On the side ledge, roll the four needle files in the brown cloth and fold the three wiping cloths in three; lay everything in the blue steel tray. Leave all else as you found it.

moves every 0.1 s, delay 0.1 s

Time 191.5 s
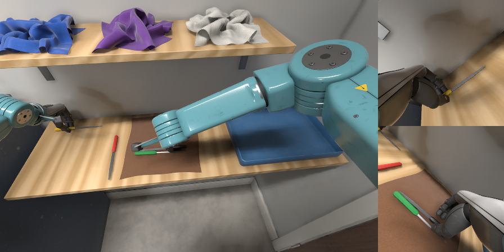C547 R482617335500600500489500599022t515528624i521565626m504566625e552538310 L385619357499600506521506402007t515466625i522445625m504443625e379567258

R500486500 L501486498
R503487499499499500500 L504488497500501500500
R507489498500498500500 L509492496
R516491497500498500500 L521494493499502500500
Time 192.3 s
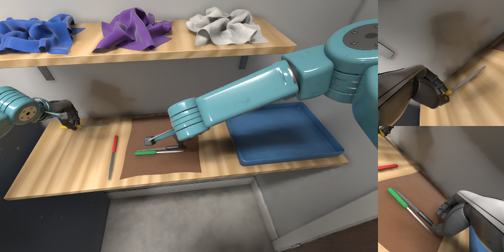C547 R493607333500600501484499599022t515528624i521565626m504566625e564531310 L399611352499600506518506402007t515466625i522445625m504442625e378565257

R542494489499498500500 L555497488498502499500
R540496488499497499500 L552499488498502500500
R538495489500496499500 L548499489499502500500
R536495489500496500500e540494482 L546500489499502500500
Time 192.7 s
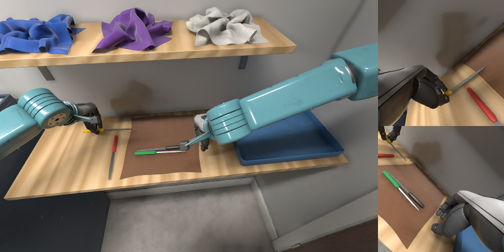C547 R510605328500600500481500598022t515528624i521565626m504566625e583528306 L421610347499600503516503401007t515466625i522445625m504442625e382568262

R535495488500496500500e538494480 L544500490498502500500
R535496487499496500500 L544500491498502499500
R534497487499496499500 L542500491498502499500
R528497490 L534499493498501500500
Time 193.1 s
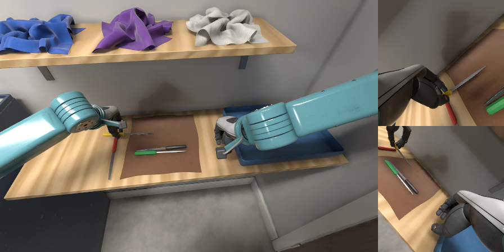C547 R523603324500600501475500597022t515528624i521565626m504566625e600526297 L438610343499600502513502401007t515466625i522445625m504442625e390572268

R519498492500498500500 L523500495
R509500496 L511501498
R503500499 L504501499500501500500
Le498497500
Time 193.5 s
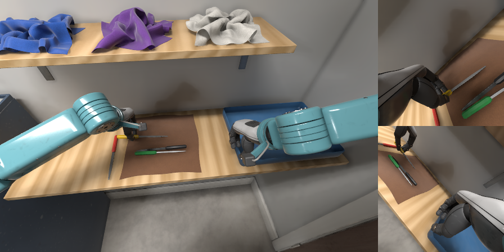C547 R534602320500600500472500596022t515528624i521565626m504566625e609527289 L451610340500600500512500401007t515466625i522445625m504442625e396574272

hold
hold
L510501498500499500500
L520502496500497500500
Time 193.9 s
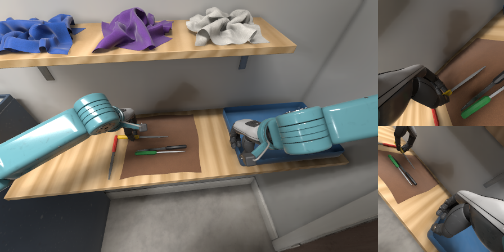C547 R534602320500600500472500596022t515528624i521565626m504566625e609527289 L451610340500600500511500401007t515466625i522445625m504442625e396573272

L528504495500496500500
L529505495500495500500
L522507495500496500500
L513508496500497500500
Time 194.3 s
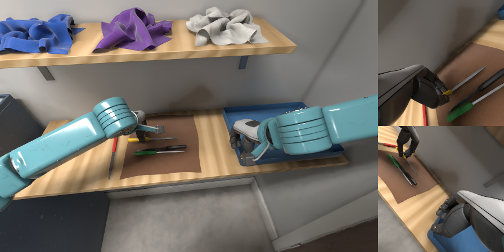C547 R534602320500600500472500596022t515528624i521565626m504566625e609527289 L461612338500600500516500401007t515466625i522445625m504442625e404576276

L506509498
L503509498
L501508499
L501507499
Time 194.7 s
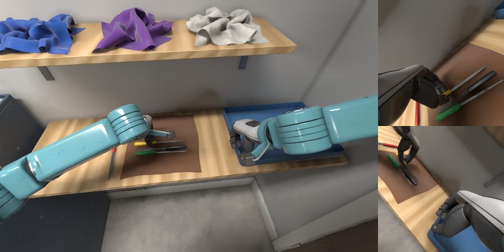C547 R534602320500600500472500596022t515528624i521565626m504566625e609527289 L465615337500600500519500402007t515466625i522445625m504442625e407579276

hold
L500501500
hold
hold
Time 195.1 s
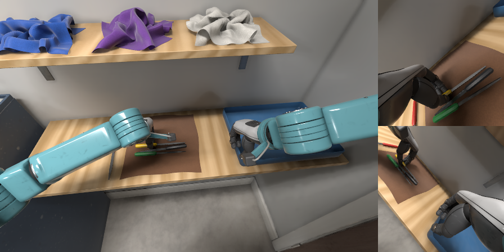C547 R534602320500600500472500596022t515528624i521565626m504566625e609527289 L466617337500600500519500402007t515466625i522445625m504442625e407580276

Lt502486496i499509497
Lt501494498i499504499m500502499
Lt500501500i500499500m500499500
Lt500501500
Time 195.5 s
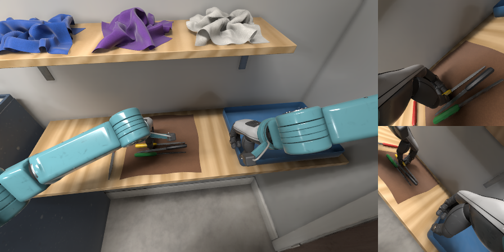C547 R534602320500600500472500596022t515528624i521565626m504566625e609527289 L465617337500600500519500402007t515466625i521444626m504442625e407579276

Lt500501500i500498500m500498500
Lt500502500i500498500m500497500
Lt500504500i500495500m500495500
Lt500505500i500492500m500494500
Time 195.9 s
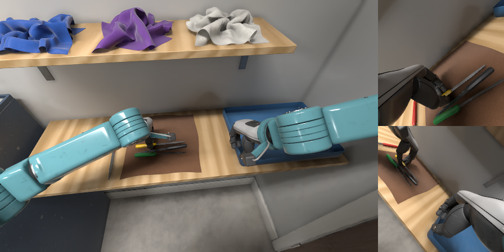C547 R534602320500600500472500596022t515528624i521565626m504566625e609527289 L465617337500600500519500402012t515468625i521442626m504440625e407579276

hold
Lt501501500
hold
hold
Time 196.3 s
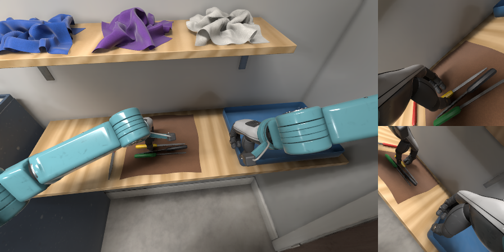C547 R534602320500600500472500596022t515528624i521565626m504566625e609527289 L465617337500600500519500402022t514472625i521435626m504435625e407579276

hold
hold
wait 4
L500495500
L500490500
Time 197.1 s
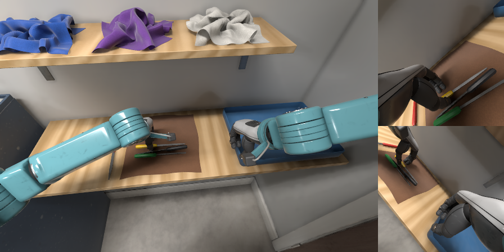C547 R534602320500600500472500596022t515528624i521565626m504566625e609527289 L465617337500600500519500402023t515472625i521434626m504434625e407579276

L500487500500499500500e499492505
L500487500500497500500
L498489500500492500500
L497493500500486500500
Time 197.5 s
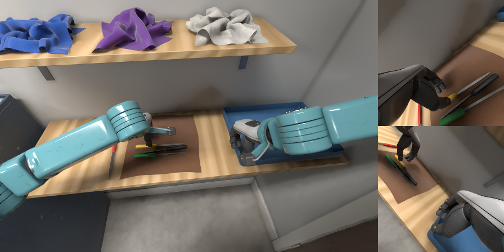C547 R534602320500600500472500596022t515528624i521565626m504566625e609527289 L465612337500600500522500403023t515472625i521434626m504434625e407577277

L495496500500483500500
L492497499500483500500
L489497499500483500500
L487497499500482500500
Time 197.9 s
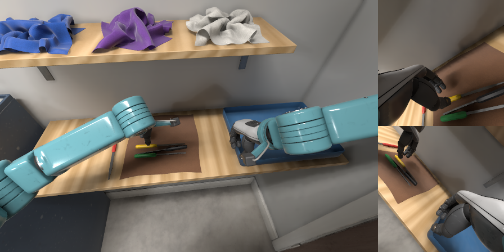C547 R534602320500600500472500596022t515528624i521565626m504566625e609527289 L463610337500600500545500411023t515472625i521434626m504434625e411578279

L485498498499483500500
L483499498500483501500
L481499498500483501500e497495502
L481499498500484500500e489482507
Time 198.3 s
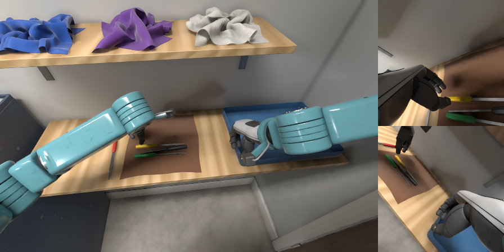C547 R534602320500600500472500596022t515528624i521565626m504566625e609527289 L456609336500600500566500425023t515472625i521434626m504434625e412579279

L483499499500487500500e487477508
L487500499500490500500e490482505
L493500499
hold
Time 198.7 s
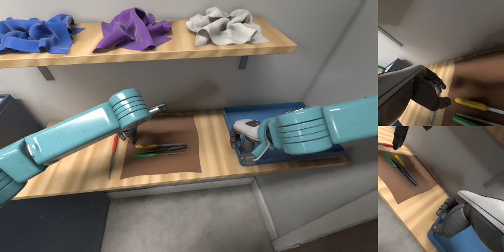C547 R534602320500600500472500596022t515528624i521565626m504566625e609527289 L450609335500600500578500438023t515472625i521434626m504434625e408572281

L500500500499500500500
hold
hold
L496500500500496500500t500502500i500499500m500499500e498494502
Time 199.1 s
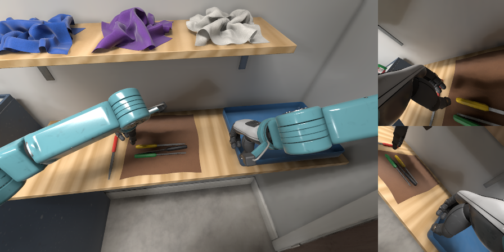C547 R534602320500600500472500596022t515528624i521565626m504566625e609527289 L449609335500600499578499438023t515472625i521434626m504434625e408571281

L492500500500492500500t500505500i500496500m500496500e496488504
L488500500500488500500e494483505
L485500500500485500500e494481506
L484500499500484500500e496481506
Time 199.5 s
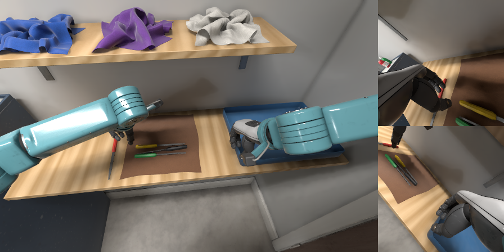C547 R534602320500600500472500596022t515528624i521565626m504566625e609527289 L446609335500600500586499449030t515476625i521431626m504431625e406567283

L486501499500484500500m500499500e498483505
L487501499500484500500e500485505
L488502500500484501500e501487505
L489503500500484501500e503488505
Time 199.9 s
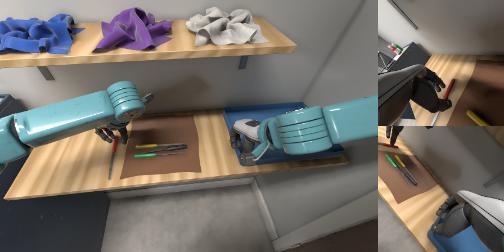C547 R534602320500600500472500596022t515528624i521565626m504566625e609527289 L440609335500600500596500470032t515477625i521430626m504430625e405559285

L491503500500484500500e504490504
L493502500500484500500e505492504
L494503499500484500500e506493505
L495504500500484500500e506494505
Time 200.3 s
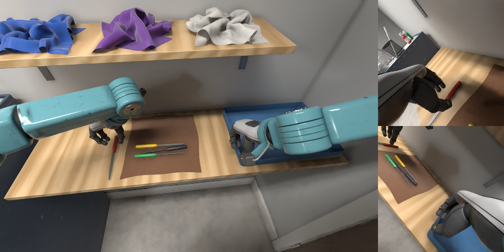C547 R534602320500600500472500596022t515528624i521565626m504566625e609527289 L436611335500600500600500494032t515477625i521430626m504430625e406555287

L496504500500485500500e507496504
L498506500500488500500e507497503
L499508500500493500500e505498502
L499512500499497500500e503498502
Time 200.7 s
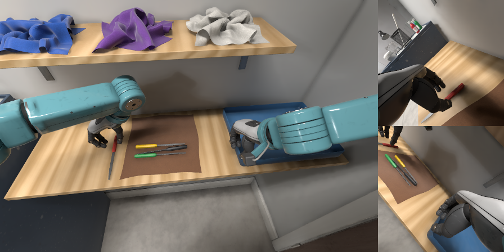C547 R534602320500600500472500596022t515528624i521565626m504566625e609527289 L435613335500600500599500513032t515477625i521430626m504430625e409554288

L499514500e503498502
L500513500500500500500e502498501
L500509500e502498501
L500505500e501498501
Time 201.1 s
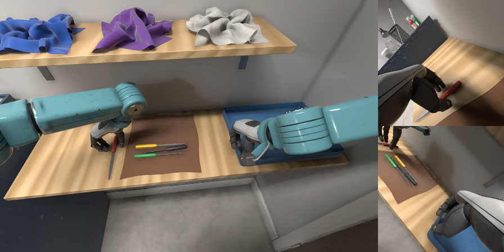C547 R534602320500600500472500596022t515528624i521565626m504566625e609527289 L434618335500600499599500515032t515477625i521430626m504430625e411553289

hold
hold
hold
Lt500493500i500506500m500505500
hold
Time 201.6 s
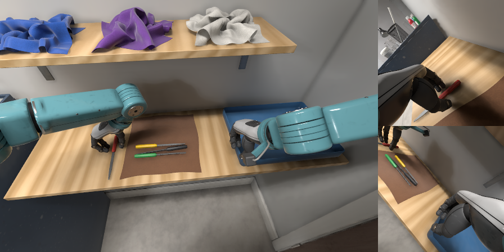C547 R534602320500600500472500596022t515528624i521565626m504566625e609527289 L434619335500600500599500515032t515477625i521431626m504430625e411552290

Li500506500m500505500
Lt500493499i500507499m500505500
Lt500493499i500506499m500505500
Li500506500m500505500
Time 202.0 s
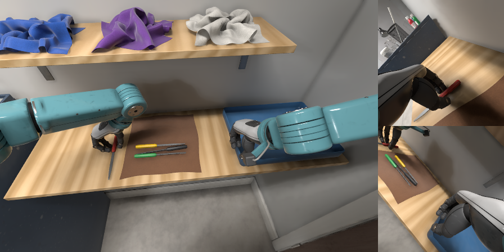C547 R534602320500600500472500596022t515528624i521565626m504566625e609527289 L434619335500600500599500515017t515470625i521439625m504436625e411552289

Lt500495500i500504500m500505500
Lt500501500i499500500m500505500
Li500499500m500505500
Lt500498499i500502499m500500499
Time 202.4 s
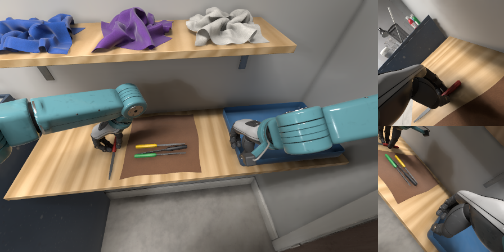C547 R534602320500600500472500596022t515528624i521565626m504566625e609527289 L434619335500600500599500515011t515467625i521442626m504442626e411552289

Lt501491498i500506499m500501499
Lt502484496i499510497m500503498
Lt502482494i499511496m500505498
hold
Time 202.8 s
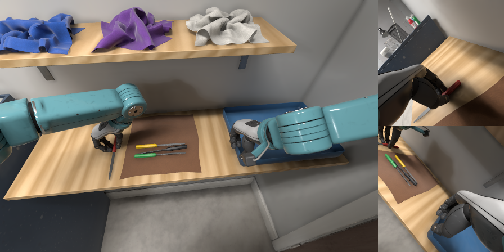C547 R534602320500600500472500596022t515528624i521565626m504566625e609527289 L434619335500600500599500515008t515466624i521443626m504442625e411552289

hold
hold
Lt501485495
hold
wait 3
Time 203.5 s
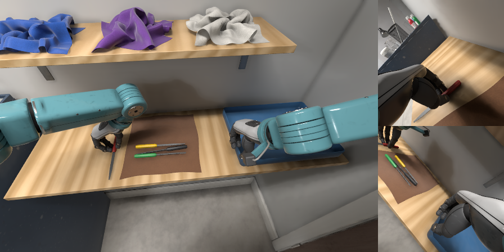C547 R534602320500600500472500596022t515528624i521565626m504566625e609527289 L434619335500600500599500515007t515465624i521443625m504442625e411552289

hold
L500496500
L500491500e499491501
L500487500e499484502
L500486500500501500500e499480502
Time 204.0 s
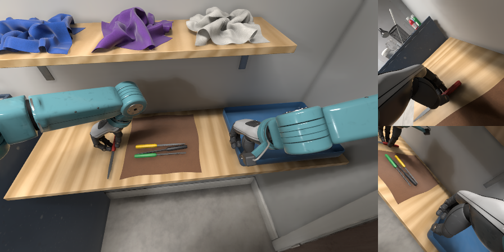C547 R534602320500600500472500596022t515528624i521565626m504566625e610527289 L434616335500600500599500515007t515465624i521443625m504442625e411551290

L501489500500505500500e498481501
L503492501500511500500e497486500
L507495501500515500500
L511496502500517500500
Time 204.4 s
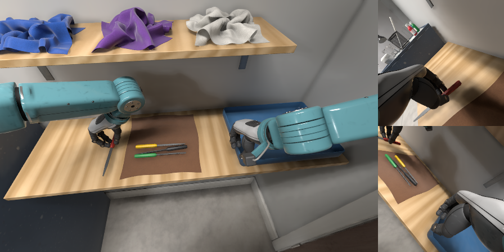C547 R534602320500600500472500596022t515528624i521565626m504566625e609527289 L435612335500600500600500504007t515465624i521443625m504442625e410543290

L516496503500517500500
L519497503500517500500
L521498503500517500500
L522498503500518499500
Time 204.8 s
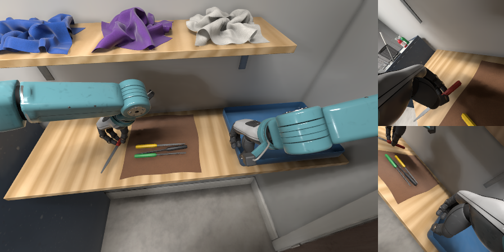C547 R534602320500600500472500596022t515528624i521565626m504566625e609527289 L442611336500600500598500479007t515465624i521443625m504442625e411541291

L523498503500518499500
L522499504500517500500e509494503
L521499504500517500500
L520499504500517500500
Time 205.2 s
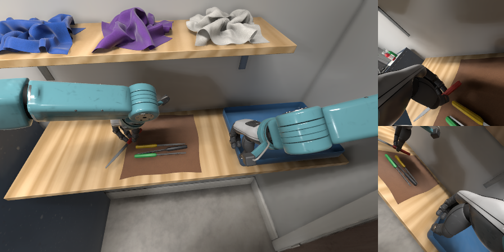C547 R534602320500600500472500596022t515528624i521565626m504566625e609527289 L451611338500600500589500455007t515465624i521443625m504442625e414540292

L519500503500517500500
L519500503500518500500
L518500503500518499500
L518500503500517499500
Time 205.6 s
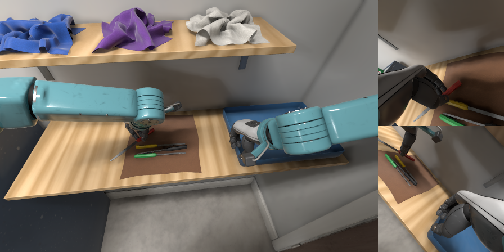C547 R534602320500600500472500596022t515528624i521565626m504566625e609527289 L459610339499600500577500436007t515465624i521443625m504442625e416539293

L518500503500517500500
L518500503500517500500
L518500503500517499500
L518500503500518499500
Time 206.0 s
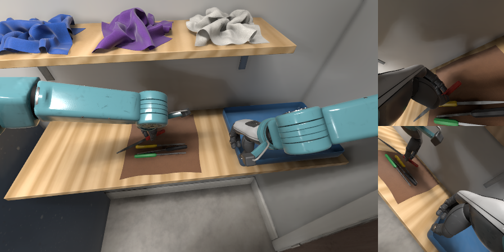C547 R534602320500600500472500596022t515528624i521565626m504566625e609527289 L467610340500600499556500417007t515465624i521443625m504442625e417539293

L518501503500518500500
L519501503501517500500
L519501503500517500500
L518501503500517499500
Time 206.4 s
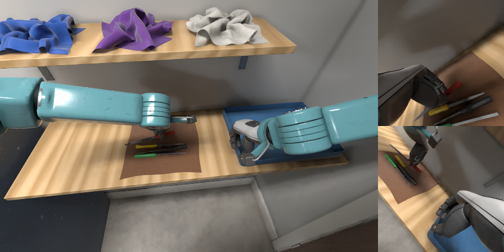C547 R534602320500600500472500596022t515528624i521565626m504566625e609527289 L475611342500600500533500405007t515465624i521443625m504442625e418539293

L514500503500514499500
L509500502500509500500
L505500501500504500500
hold
